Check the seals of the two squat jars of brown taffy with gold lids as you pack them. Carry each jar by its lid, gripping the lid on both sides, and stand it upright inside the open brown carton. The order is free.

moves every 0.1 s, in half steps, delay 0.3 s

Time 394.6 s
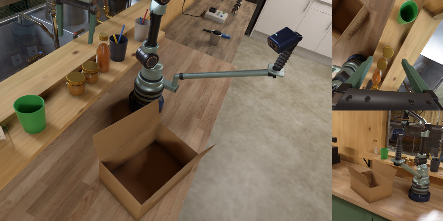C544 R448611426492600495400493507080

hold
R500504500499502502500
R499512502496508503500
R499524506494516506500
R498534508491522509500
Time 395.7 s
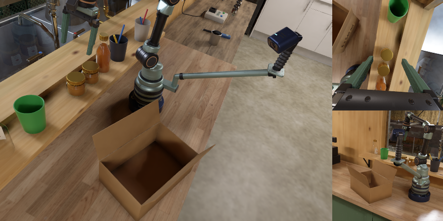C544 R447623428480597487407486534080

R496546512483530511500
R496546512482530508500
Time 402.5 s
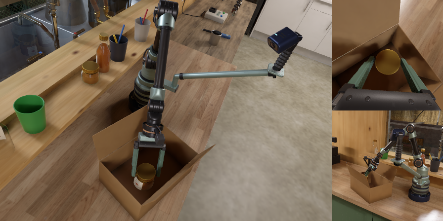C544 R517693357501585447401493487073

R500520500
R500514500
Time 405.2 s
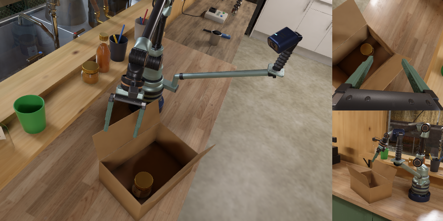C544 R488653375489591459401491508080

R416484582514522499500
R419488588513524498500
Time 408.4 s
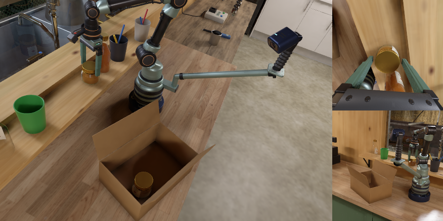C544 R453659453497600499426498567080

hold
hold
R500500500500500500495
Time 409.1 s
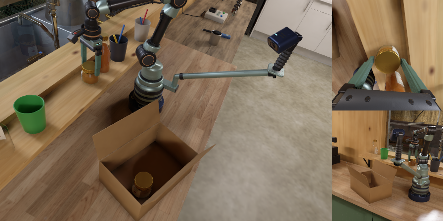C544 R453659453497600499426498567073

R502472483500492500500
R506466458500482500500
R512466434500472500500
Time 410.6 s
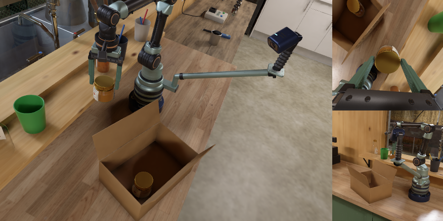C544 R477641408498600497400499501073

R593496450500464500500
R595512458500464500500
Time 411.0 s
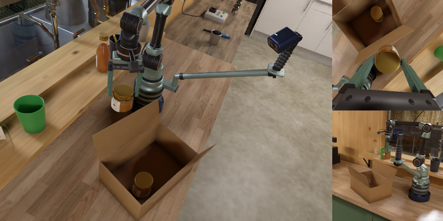C544 R495638396499600497403499474073

R581566480500472500500
R571576486500476500500
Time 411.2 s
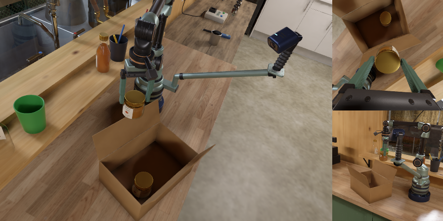C544 R505641392500600497407498462073

R557578492498480499500
R546572495500484500500
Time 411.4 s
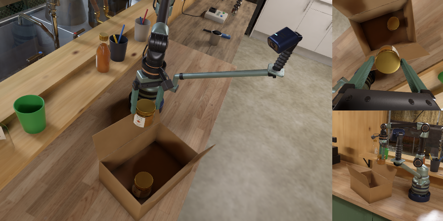C544 R513648390500600497412498453073

R530554498500490500500
R521536500500494500500
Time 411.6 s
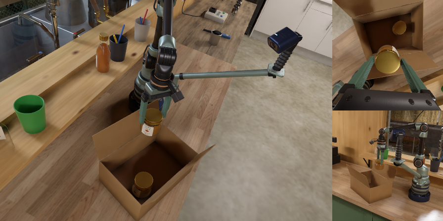C544 R520657389500600497416498446073

R510518498
R503504499500498500500
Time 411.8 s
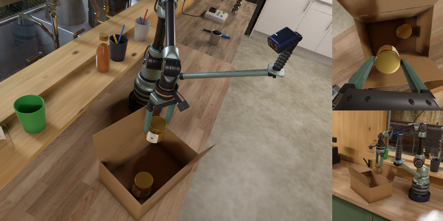C544 R523663388500600497418498443073

hold
hold
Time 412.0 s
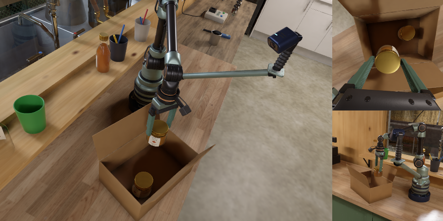C544 R524666388500600497419498442073

R500516500
R500538500
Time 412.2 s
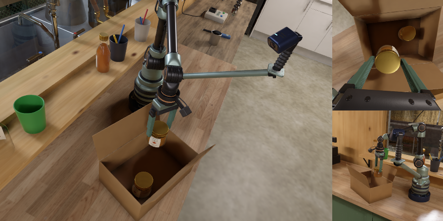C544 R524666388500600497419498441073

R500564500
R500584500
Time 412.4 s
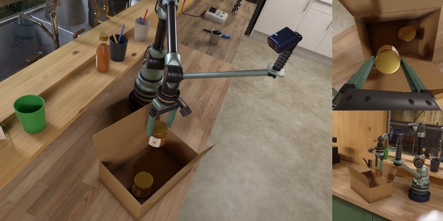C544 R524667388500600496419498441073

R500598500
R500600500
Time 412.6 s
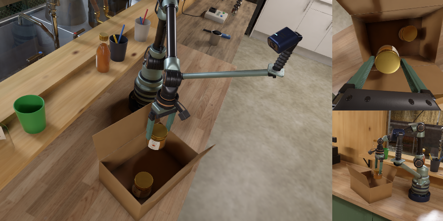C544 R524673388500600497419498441073

R500586500
R499568502
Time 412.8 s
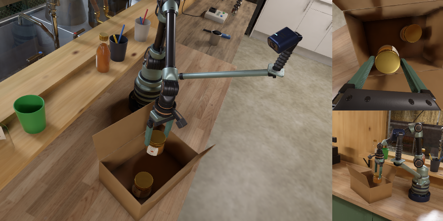C544 R524684388500600497419498441073

R499546502
R500532500
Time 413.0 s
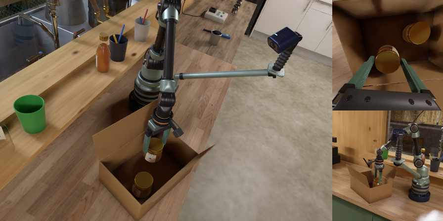C544 R524694388500600497419498441073

R501520498
R501514498
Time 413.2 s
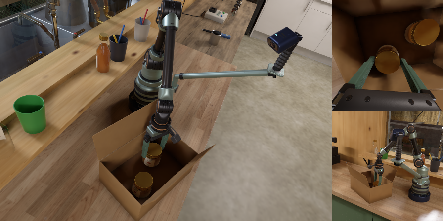C544 R524700388500600497419498441073

R500506500
hold
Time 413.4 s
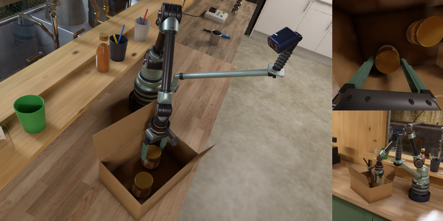C544 R524702388500600497419498441073

R500502500
hold
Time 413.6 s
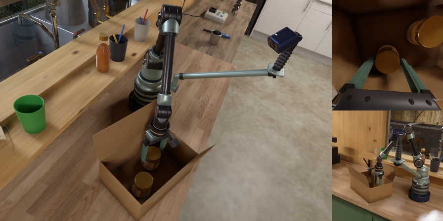C544 R524703388500600497419498441073

R500504500500500500510
hold
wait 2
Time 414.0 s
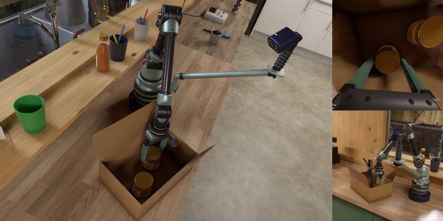C544 R524703388500600497419498441073

hold
hold
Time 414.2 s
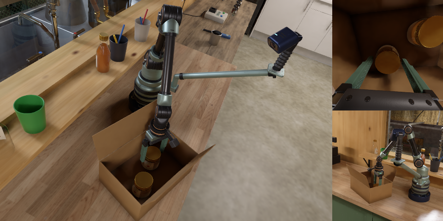C544 R524704388500600497419498441080

R500482500
R500464500
R502438501
R502420501
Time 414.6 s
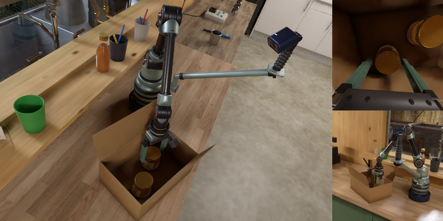C544 R524703388500600497419498441080

R500404500
R499400502
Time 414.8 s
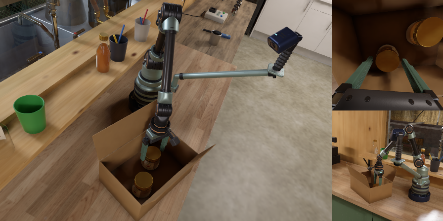C544 R524699388500600497419498441080

R500394500
R500398500
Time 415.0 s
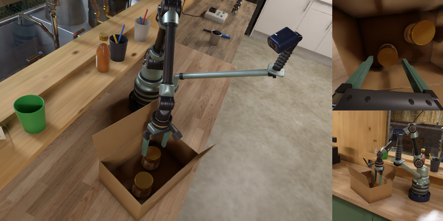C544 R525689388500600496419498441080

R500408500
R499422502
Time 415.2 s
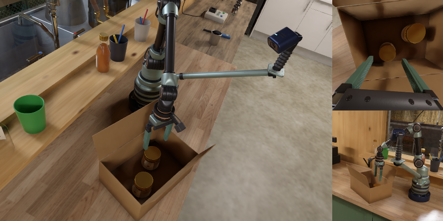C544 R524678388500600496419498441080

R500440500
R500462500
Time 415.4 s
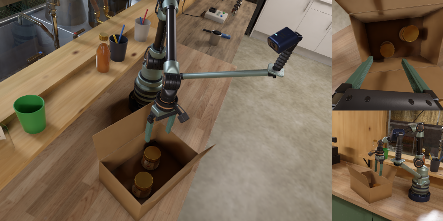C544 R524667388500600496419498441080

R500482500
R500494500
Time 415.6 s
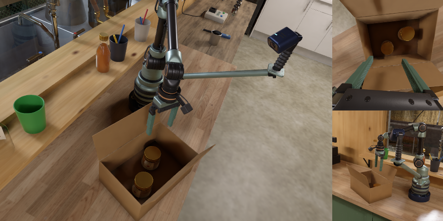C544 R524660388500600496419498441080

hold
hold
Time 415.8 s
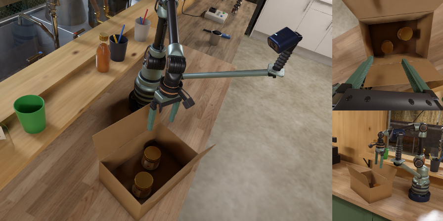C544 R524656388500600497419498441080

hold
hold
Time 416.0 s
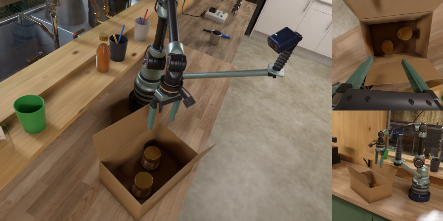C544 R524656388500600497419498441080

hold
hold
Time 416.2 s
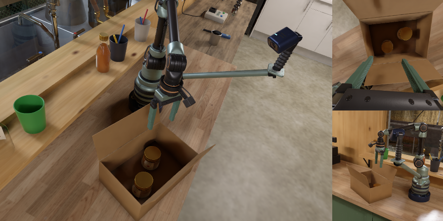C544 R524656388500600497419498441080

hold
hold
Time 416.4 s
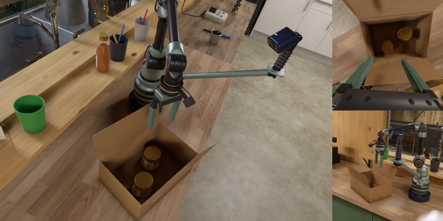C544 R524656388500600497419498441080

hold
hold
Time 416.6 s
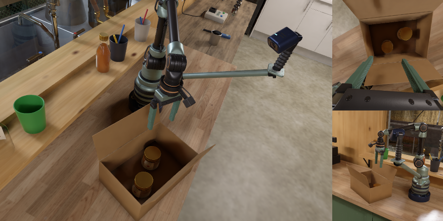C544 R524656388500600497419498441080

done
